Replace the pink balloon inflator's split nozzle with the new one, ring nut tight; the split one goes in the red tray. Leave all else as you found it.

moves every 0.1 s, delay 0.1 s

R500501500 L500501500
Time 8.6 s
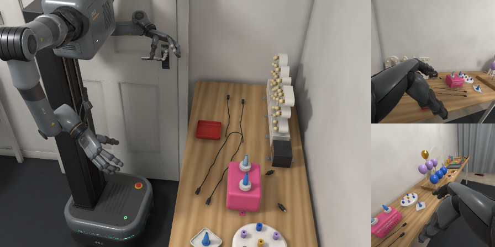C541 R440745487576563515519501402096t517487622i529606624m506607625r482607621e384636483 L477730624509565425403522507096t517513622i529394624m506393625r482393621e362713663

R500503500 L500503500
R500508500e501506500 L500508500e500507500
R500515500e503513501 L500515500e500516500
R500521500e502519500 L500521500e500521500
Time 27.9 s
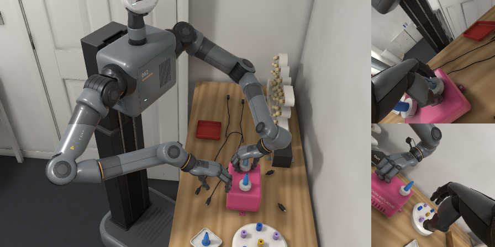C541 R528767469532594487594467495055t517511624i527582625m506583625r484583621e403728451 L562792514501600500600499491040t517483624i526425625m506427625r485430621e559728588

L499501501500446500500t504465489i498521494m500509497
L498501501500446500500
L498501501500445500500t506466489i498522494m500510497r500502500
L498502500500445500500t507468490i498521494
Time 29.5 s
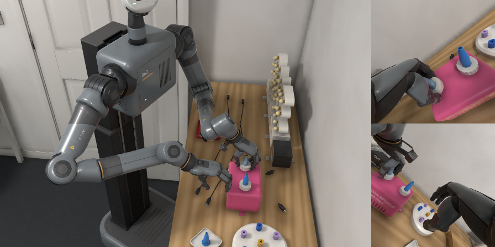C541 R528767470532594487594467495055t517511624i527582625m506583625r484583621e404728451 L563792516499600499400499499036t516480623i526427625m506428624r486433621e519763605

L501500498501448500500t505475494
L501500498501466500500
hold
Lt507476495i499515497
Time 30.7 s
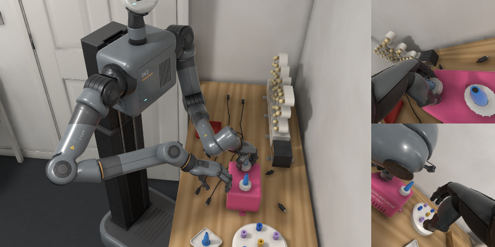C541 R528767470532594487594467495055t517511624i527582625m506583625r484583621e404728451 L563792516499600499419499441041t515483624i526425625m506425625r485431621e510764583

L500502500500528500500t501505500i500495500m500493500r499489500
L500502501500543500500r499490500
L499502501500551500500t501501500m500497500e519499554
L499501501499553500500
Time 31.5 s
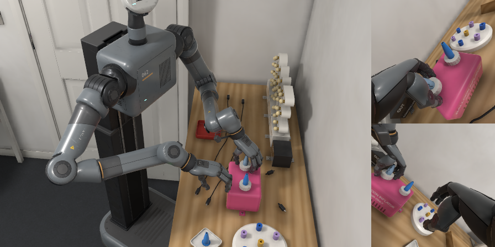C541 R528767470532594487594467495055t517511624i527582625m506583625r484583621e403728451 L562792515500600501422499562051t516487623i527420625m506419624r484419621e524760616

L500500500499553501500
L500500500499553501500
L501500500499553501500
L501500500499552501500
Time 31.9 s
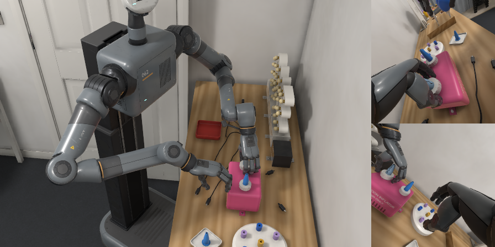C541 R528767470532594487594467495055t517511624i527582625m506583625r484583621e404728451 L562792515500600502490499600051t516487623i527420625m506419624r484419621e540745626

L502500500499552501500
L502499499499553501500
L501499498499553502500
L500499498500553502500
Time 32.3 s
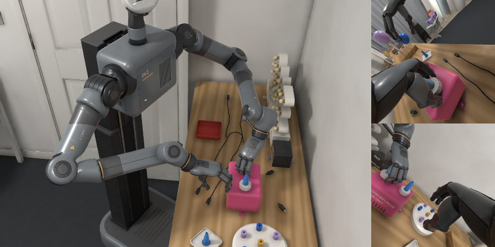C541 R528767470532594487594467495055t517511624i527582625m506583625r484583621e404729451 L563792515501600500564499577051t516487623i527420625m506419624r484419621e555732618

L500499499500553501500
L500499499500554501500t500498500i500502500m500502500r500502500
L500499500500554500500t501492500i499508500m500508500r501508500
L500499499500551500500t501497500i500502500m500502500r501506500
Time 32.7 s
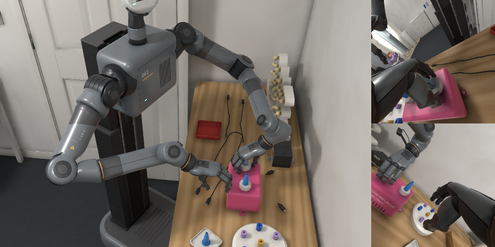C541 R528767470532594487594467495055t517511624i527582625m506583625r484583621e404729451 L562792515500600499600500508049t516487623i527421625m506420624r484420621e559729598

L500500499501533500500t501487498i500507499m500503499r501506500
L500500500t500502500i500503500m500503500
L500500501501502500500i500501500r500505500
L500500501500498500500i500499500m500504500
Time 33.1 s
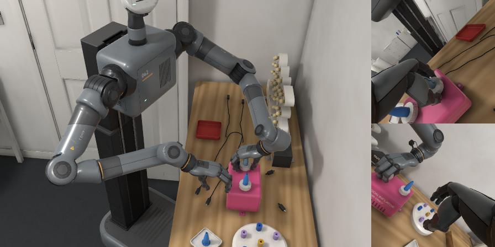C541 R528767469532594487594467495055t517511624i527582625m506583625r484583621e403729451 L562791515500600500595499469040t517482623i526425625m506426624r485427621e559727586

L500500500500480500500t500498500i500502500m500500501
L500501500501459500500t501483498i499509499m500503499r500502500
L500501501501448500500t502470493i499516497m500507498
L499501502500446500500t504465490i498519495m500509497e496506552
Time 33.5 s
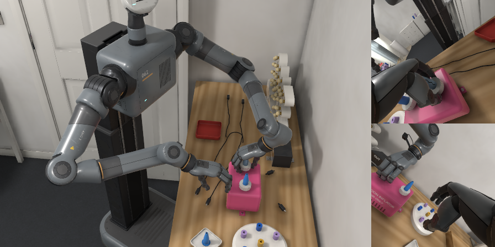C541 R528767469532594487594467495055t517511624i527582625m506583625r484583621e403728451 L562791514501600501600499509038t516481623i526427625m506427625r485431621e559729592

L498501502500445500500m500509497
L498501501500445500500t506466489i498521494m500512496r500502500
L498502501500446500500t507468490i498520495m500511497
L497502501500446499500t507471491i498519495
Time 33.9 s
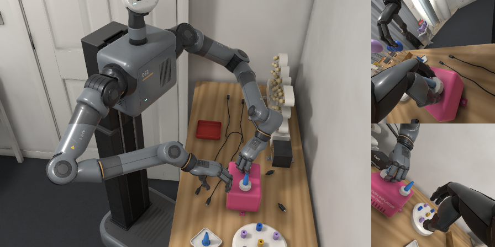C541 R528767470532594487594467495055t517511624i527582625m506583625r484583621e404728451 L563791515500600501561499579035t514479623i526427625m506428624r486432621e557731614

L497502500500447500500t507473493i499517496m500509498e476518531
L497502500500447500500t507476494i499515497
L497502500500447500500t507478495m500508498
L497502499500446499500t506479495i499514497m500507498
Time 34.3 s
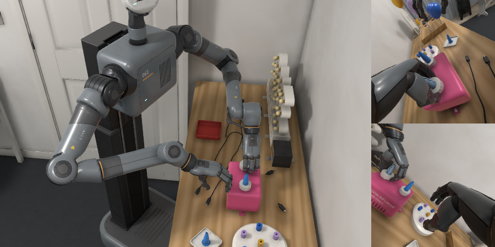C541 R528767470532594487594467495055t517511624i527582625m506583625r484583621e404729451 L563791516500600501486499599036t515480623i526427625m506428624r486433621e547738627

L497502499500445499500t505480495i499513497
R499501499 L497502498500445499500t505480496
L498502498501446500500
L498502498501446500500t505477495i499514497
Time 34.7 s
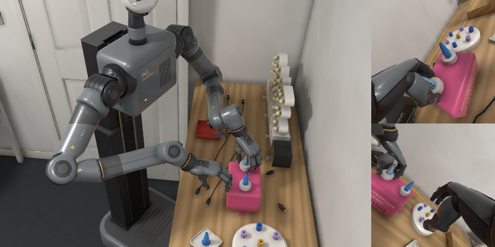C541 R528767470532594487594467496055t517511624i527582625m506583625r484583621e404728450 L563791516499600500419500558036t516481623i526427625m506428624r486433621e530755621

L498501498501445499500t505475494i499515497
L499501497501445499500
L500501497501447500500e480504444
L501501497501449500500
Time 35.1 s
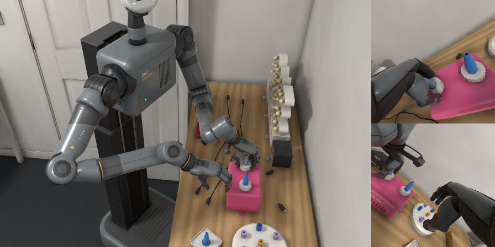C541 R528767470532594487594467495055t517511624i527582625m506583625r484583621e404728450 L562791516499600499402499481036t516481623i526427625m506428624r486433621e517764600

L501501497501463499500e481497457
L501501498500484499500
L501501498500496500500
Lt506477495i499514497
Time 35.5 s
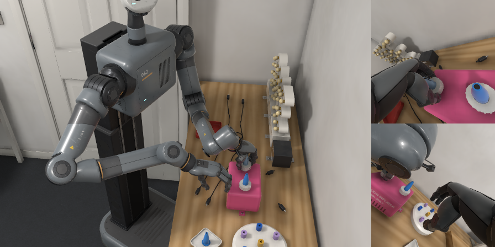C541 R528767470532594487594467495055t517511624i527582625m506583625r484583621e403728451 L562791516500600499419500442036t515480623i526427625m506428624r486433621e510764584

Lt506478495i499513497
Lt503489498i499506499m500503499
L501501498500499500500t499500500i500500501m500499500
L501501498500498500500t500501500i500499500r500499500e496500496
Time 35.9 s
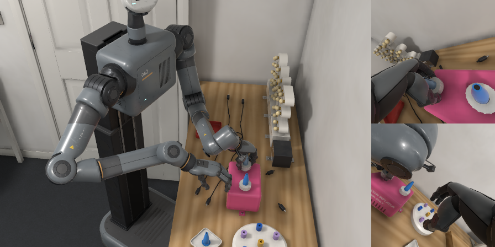C541 R528767470532594487594467495055t517511624i527582625m506583625r484583621e403728451 L562791516500600500419500441037t516481623i526427625m506428624r486433621e510764583

Lt500501500i500499500m500498500r500498500
L500502499500503500500t501501500i500498499m500498500r500497500
L500501500500510500500t501503500i500497500m500497500r500496500
L500501501500523500500t501507500i501494500m500493500r499489500
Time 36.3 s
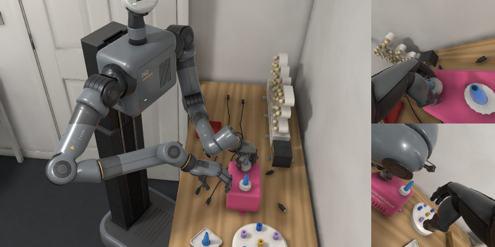C541 R528767469532594487594467495055t517511624i527582625m506583625r484583621e403728451 L562792516500600500418500443042t515483624i526425625m506425625r485431621e509764583

L500502501499539500500t501505500m500495500r499489500
L499502501499550500500t501502500i500497500e517501552
L499501501500553501500
L499501501500553501500
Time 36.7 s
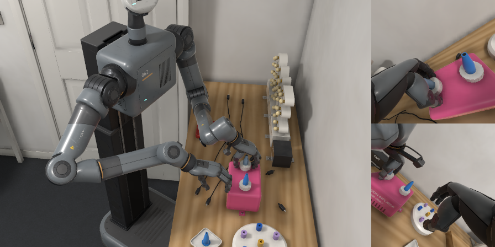C541 R528767470532594487594467495055t517511624i527582625m506583625r484583621e403728451 L562792516500600500400500501052t516488624i527419625m506419625r484420621e514765598

L499501500499553501500e526483549
L500501499499553500500
L500500499498553500500
L500500500499553501500
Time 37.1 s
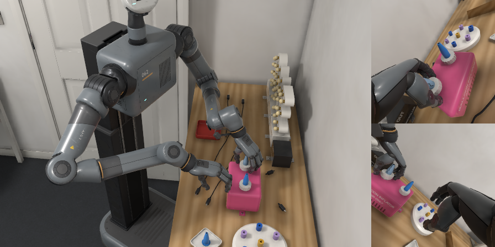C541 R528767470532594487594467495055t517511624i527582625m506583625r484583621e403728451 L562792516500600501431499572051t517487624i527419625m506419625r484420621e525758619

L500500500499553501500
L501500500499552501500
L502500500499552502500
R500501500 L502500499499553502500
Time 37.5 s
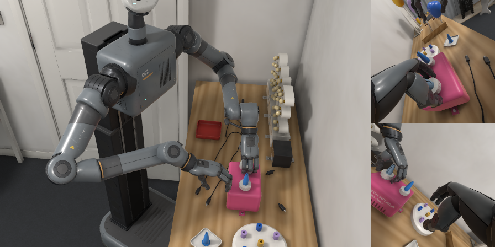C541 R528767470532594487594467495055t517511624i527582625m506583625r484583621e403728451 L562792516501600501504499600051t517487624i527419625m506419625r484420621e543743627

L502499499499553501500e527480470
L501499499499553501500
L500499498500553501500
L500499498500553501500
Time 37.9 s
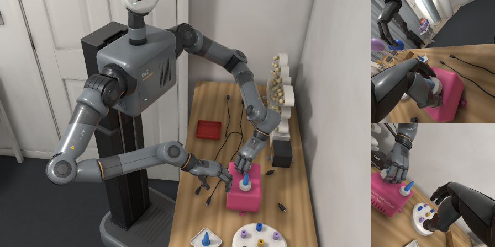C541 R528767470532594487594467495055t517511624i527582625m506583625r484583621e403728451 L563791515501600500574499567051t517487624i527419625m506419625r484420621e555733615

L500499499500553501500t500498500i500501500m500501500r500501500
L500499499500553501500t500493500i499506500m500506500r501506500
L500499499501553501500t500494500i499511500m500511500r501510500
L500499500501540500500t500495500i499505500m500505500r500505500
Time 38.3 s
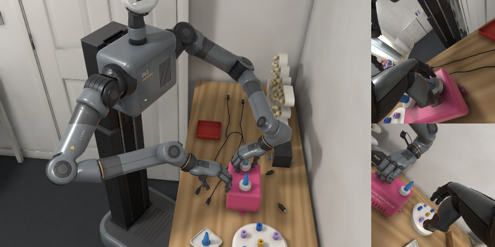C541 R528767470532594487594467495055t517511624i527582625m506583625r484583621e403728451 L562791515500600499600499494045t517484624i526422625m506422625r485423621e559729595

L500500500501518500500t500501500i499506500m500505500r500505500
Lt500492499i500505499m500501499r500505500
Lt501479496i499513497m500505498
L501500500500486500500t503466490i499518495m500508497
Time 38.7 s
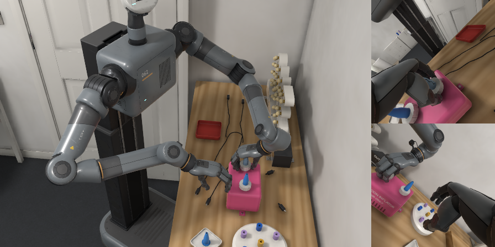C541 R528767470532594487594467495055t517511624i527582625m506583625r484583621e403728451 L562791515500600500595500469038t516482624i526427625m506428625r485430621e559727586

L500500499500464499500t504466489i498519494m500509497
L499500500500451499500t505466489i498522494m500511497r500502500e500507543
L498500500500447500500t504468490i498522494r500502500
L498500500500446500500t504470491i498520495
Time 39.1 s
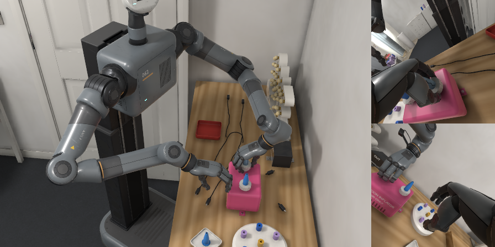C541 R528767470532594487594467496055t517511624i527582625m506583625r484583621e404728451 L563791515501600501597499524035t515479623i526427625m506428624r486433621e559730596

L498501500500446500500t505473493i499518496m500509498
L498501500500446500500t505476494i499515496m500508498
L498502500500446499500t505479495i499514497m500507498
L498502500500446499500t504482496i499512497m500506498
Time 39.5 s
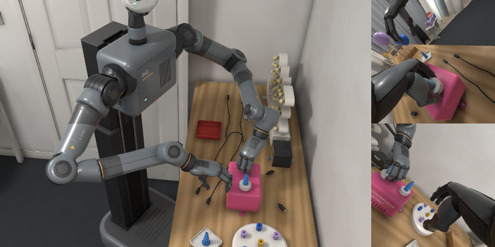C541 R528767470532594487594467495055t517511624i527582625m506583625r484583621e403728451 L563791515500600501549499587036t515480623i526427625m506428624r486434621e554733617

L498501501500447500500t504483497i499511498m500506499
L498501500500446500500t504484497m500505499e463536511
L498501500501446499500t504482497i499512498m500506499
L498501500501446499500t504480496
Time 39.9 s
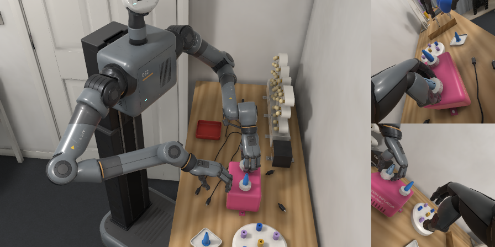C541 R528767470532594487594467495055t517511624i527582625m506583625r484583621e403728451 L563791515499600500471499596037t516481624i526427625m506428624r486434621e543743627

L498501500501446499500i499513497m500507498
L498501500501445499500
L499501500501445499500
L499501500502446499500t504482496m500506498e475519449
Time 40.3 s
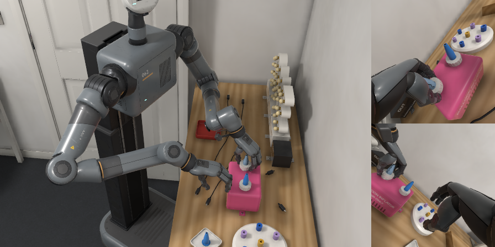C541 R528767470532594487594467495055t517511624i527582625m506583625r484583621e403728451 L563791516499600499410500544036t516480624i526427625m506428625r486434621e526759617

L499501500502446500500
L499500500502447500500
L500500499502449500500t503480496m500506499
L500500499502460500500t503478495i499514497e481496453
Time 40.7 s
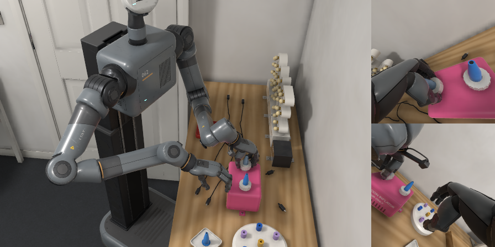C541 R528767470532594487594467495055t517511624i527582625m506583625r484583621e403728451 L563791516499600499406499466036t517481624i526427625m506428624r486434621e514765595

L499500499501479500500i499513497
hold
hold
hold
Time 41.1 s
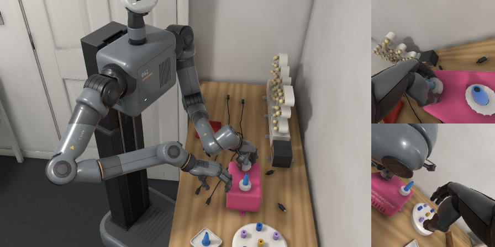C541 R528767470532594487594467495055t517511624i527582625m506583625r484583621e403728451 L562791516500600499419499441036t516481624i526428625m506428625r486434621e509764583

L499500500501499500500t502488498i499507499m500503499
L499501500t500499500i500501500m500501500
L500501500500499500500t500501500i500499500m500499500r500499500
L500501500500500500500t500502500i500499500m500498500r500498500
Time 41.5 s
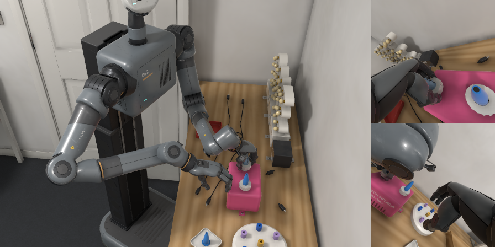C541 R528767470532594487594467495055t517511624i527582625m506583625r484583621e403728451 L562791516500600500420500440038t516482624i526426625m506427625r486434621e509764583

L499501500500506500500t500502500i500498500m500498500r500497500
L500501500500514500500t500502500i500498500m500497500r500496500
L500502501500530501500t500506500i501493500m500493500r499489500
L500502501500545501500t501504500i501495500m500493500r499489500
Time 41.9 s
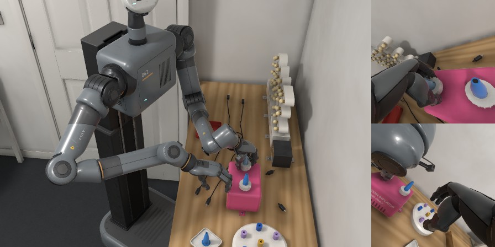C541 R528767470532594487594467495055t517511624i527582625m506583625r484583621e403728451 L562791516500600500411500454043t516484624i526424625m506424625r485430621e510764585

L499502501499551500500m500496500r499490500
L499501501499553500500
L499501500499553500500r500498500e524488551
L499501499499553501500
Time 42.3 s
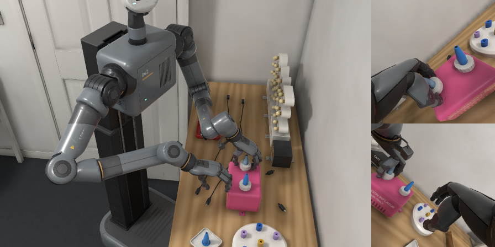C541 R528767470532594487594467495055t517511624i527582625m506583625r484583621e403728451 L562791516500600500404500529052t517488624i527419625m506419625r484419621e516764606

L499501500500553501500
L500501500499553501500t500499500
L501500500499553501500
L501500500499552501500
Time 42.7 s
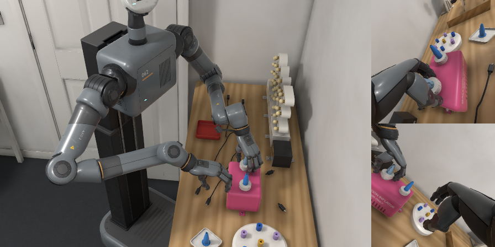C541 R528767470532594487594467495055t517511624i527582625m506583625r484583621e403728451 L562791516500600501454499589052t517488624i527419625m506419625r484419621e530755623

L501500500499552501500
L501500500499553501500
L502500499499553501500
L501499499499552502500
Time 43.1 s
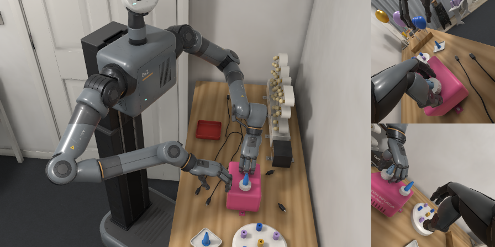C541 R528767470532594487594467495055t517511624i527582625m506583625r484583621e403728451 L562791516501600501531498595051t517487624i527419625m506419625r484419621e548738624

L500499498499553502500
L501499499500553501500
L501499499500553501500
L500499499500554501500t500497500i500503500m500503500r500503500
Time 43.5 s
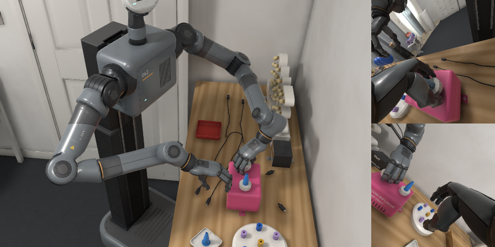C541 R528767470532594487594467495055t517511624i527582625m506583625r484583621e403728451 L563791515501600500589499545051t517487624i527419625m506419625r484419621e557732608

L500500499500554501500t500492500i499509500m500509500r501508500
L500500499501549500500t500497500i500502500m500501500r501506500
L500499500501531500500t501486498i499508499m500504499r501506500
Lt502474494i499513497m500506498r500504500
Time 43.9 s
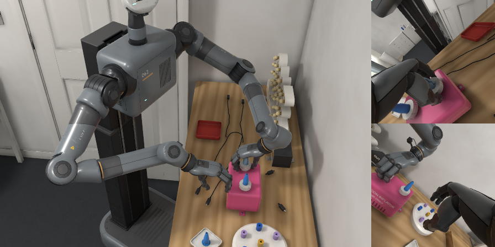C541 R528767470532594487594467495055t517511624i527582625m506583625r484583621e403728451 L562791515500600499596499473042t517483624i526424625m506424625r485425621e559728588

Lt503465489i499519495m500511497
L499500501500497500500t503468490m500508498
L499500500500478500500t505466488i498522494m500510497r500504500
L498500500501458500500t506467489
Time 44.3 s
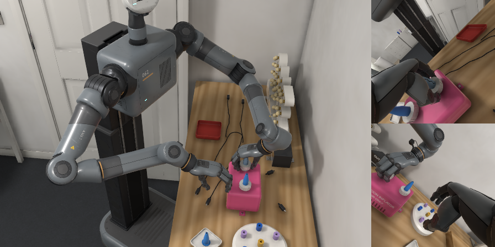C541 R528767470532594487594467495055t517511624i527582625m506583625r484583621e403728451 L563791515500600500597499475035t515478623i526426625m506427624r485429621e559728586

L497500500501449500500t506468490i498521495m500510498
L497500501500447500500t506470491i498519495m500509498
L498500501500447500500t506472492i499517496m500507498e492506551
L497501500500447500500t506476494i499514497m500506499
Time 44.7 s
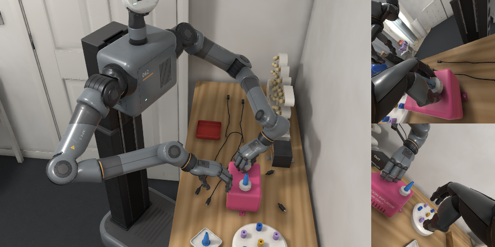C541 R528767470532594487594467496055t517511624i527582625m506583625r484583621e404728451 L563790515501600500588499548035t515479623i526426625m506427624r486432621e558732603

L497501500500446500500t506479495i499513498m500505499
L497501501500446500500t505481496i499511498
L497502501500447500500t505482496m500504499e475517530
L496502500500448500500t505483496
